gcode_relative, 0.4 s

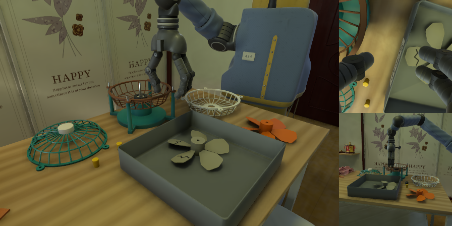R 770 -128 168, 1 1 -100, -5 100 0, 61, tips 0 -42 177, 15 42 178, -15 41 178. Base. Camera 1295 235 384, -75 -51 -43, -56 83 -1

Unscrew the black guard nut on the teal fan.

G91 G1 X-29.2 Y-93.3 Z8.5 A0.0 B-0.2 C-38.4 S62.0
